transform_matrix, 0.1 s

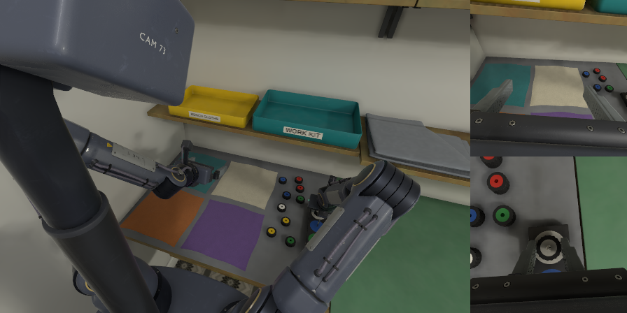R 596 -307 42, 47 0 -88, 0 -100 -1, 37. L 452 104 283, 90 -6 -44, -7 -100 0, 110. Base. Camera -117 -180 819, 74 24 -62, 32 -95 1
right matrix: 0.882 -0.001 0.471 0.596 -0.004 -1.000 0.004 -0.307 0.471 -0.006 -0.882 0.042; gripper: 0.037
left matrix: 0.438 -0.069 0.896 0.452 -0.029 -0.998 -0.063 0.104 0.898 0.002 -0.439 0.283; gripper: 0.110
base: 0.000 0.000 0.000

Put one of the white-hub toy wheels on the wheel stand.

right matrix: 0.887 -0.001 0.462 0.596 -0.004 -1.000 0.005 -0.307 0.462 -0.006 -0.887 0.038; gripper: 0.028
left matrix: 0.437 -0.069 0.897 0.453 -0.028 -0.998 -0.063 0.104 0.899 0.002 -0.438 0.283
